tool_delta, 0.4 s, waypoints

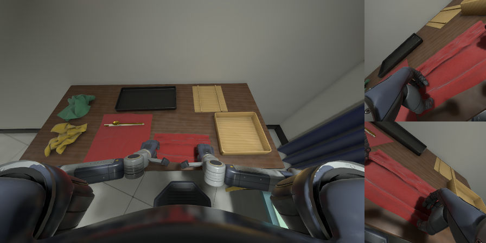R 91 645 195, -5 100 2, 5 -1 100, 36, tips 16 21 124, 21 71 125, 4 74 125, -13 73 122, -27 75 109. L -140 646 214, 3 100 1, -5 1 -100, 36, tips 15 -22 124, 21 -71 125, 4 -74 125, -12 -74 122, -28 -75 110. Base. Head 0 57. Camera 673, 0 84 54, 100 0 0

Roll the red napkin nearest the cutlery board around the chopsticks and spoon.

R500500507500500500499t499500500i500500500m500499500r500500500l500500500 L499500507500500500501t500501500i500499500m500501500r500500500l500500500 B500500500
